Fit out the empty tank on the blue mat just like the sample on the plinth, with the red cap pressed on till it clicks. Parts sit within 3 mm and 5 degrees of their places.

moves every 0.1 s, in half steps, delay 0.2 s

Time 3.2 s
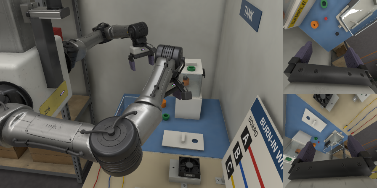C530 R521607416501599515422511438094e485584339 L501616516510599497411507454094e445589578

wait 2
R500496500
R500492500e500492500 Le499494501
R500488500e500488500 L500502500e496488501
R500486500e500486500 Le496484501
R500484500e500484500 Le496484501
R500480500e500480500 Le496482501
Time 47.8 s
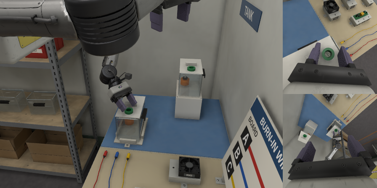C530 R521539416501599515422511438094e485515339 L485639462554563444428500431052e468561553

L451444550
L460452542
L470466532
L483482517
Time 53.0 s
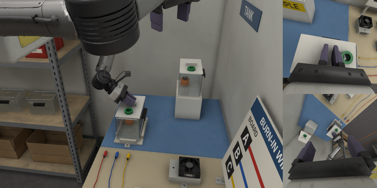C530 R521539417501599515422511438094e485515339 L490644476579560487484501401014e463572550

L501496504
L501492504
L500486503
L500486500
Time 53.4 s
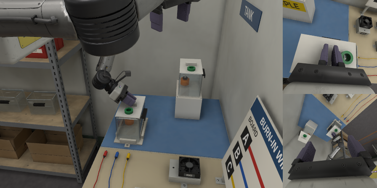C530 R521539416501599515422511438094e485515339 L490644477579560487484500401014e463571551

L500490500
hold
hold
hold
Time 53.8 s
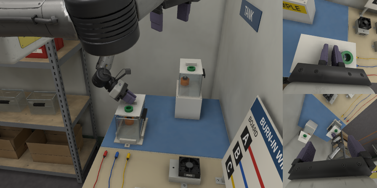C530 R521539416501599515422511438094e485515339 L490641477579560487484500401014e463570552

L499500496
L500500492
L500500489
L499500490
hold
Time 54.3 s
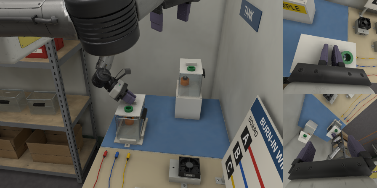C530 R521539416501599515422511438094e485515339 L490641477579560487484500401014e463570551

L499502499
L500504500
L500508500
L499510499
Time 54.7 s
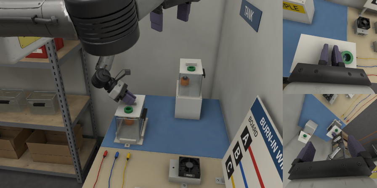C530 R521539416501599515422511438094e485515339 L490641475579560487484500401014e464571550

L499510499
L500508500
L501506501
hold
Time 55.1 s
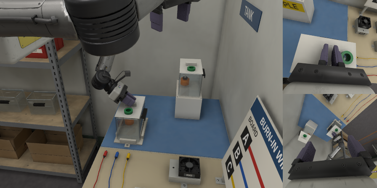C530 R521539416501599515422511438094e485515339 L489643475579560487484500401014e463572550

hold
L500500500500500500517
hold
hold
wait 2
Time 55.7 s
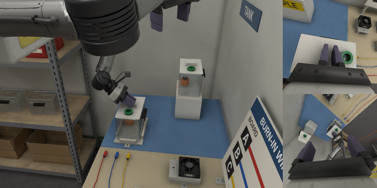C530 R521539416501599515422511438094e485515339 L490644475579560487484500401014e463572550

hold
hold
hold
L500496500
L497476500
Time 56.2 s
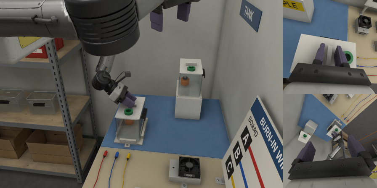C530 R521539416501599515422511438094e485515339 L490644475579560487484500401031e463572550

L491454503
L473440507
L452436508e487480524
L439438509e484484521
